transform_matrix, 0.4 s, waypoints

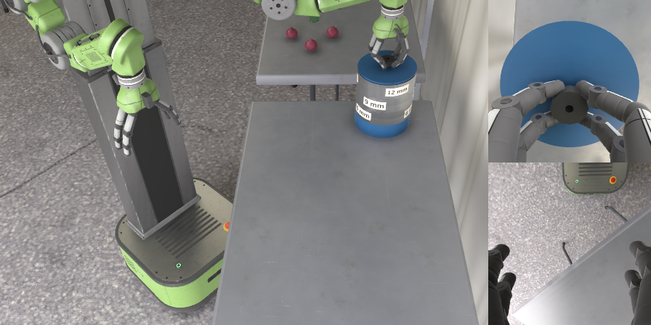R 342 -184 319, 0 0 -100, 0 100 0, 126, tips 18 -74 147, 18 74 147, -18 74 147, -18 -74 147. L 520 529 227, 1 0 -100, -61 -79 0, 11, tips 19 14 145, 18 -14 145, -18 -15 145, -18 13 145. Base. Camera 1269 -616 1132, -57 44 -69, 68 73 -10
right matrix: -1.000 0.000 -0.001 0.342 0.000 1.000 0.000 -0.184 0.001 0.000 -1.000 0.319; gripper: 0.126; thumb: 0.018 -0.074 0.147; index: 0.018 0.074 0.147; middle: -0.018 0.074 0.147; ring: -0.018 -0.074 0.147
left matrix: 0.792 -0.611 0.007 0.520 -0.611 -0.792 0.001 0.529 0.005 -0.005 -1.000 0.227; gripper: 0.011; thumb: 0.019 0.014 0.145; index: 0.018 -0.014 0.145; middle: -0.018 -0.015 0.145; ring: -0.018 0.013 0.145
base: 0.000 0.000 0.000

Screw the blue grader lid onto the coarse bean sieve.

right matrix: -1.000 0.000 -0.002 0.342 0.000 1.000 -0.001 -0.183 0.002 -0.001 -1.000 0.319
left matrix: 0.705 -0.709 0.006 0.521 -0.709 -0.705 -0.001 0.529 0.005 -0.004 -1.000 0.224; gripper: 0.000; thumb: 0.017 -0.004 0.135; index: 0.022 0.015 0.129; middle: -0.014 0.013 0.130; ring: -0.014 -0.014 0.130
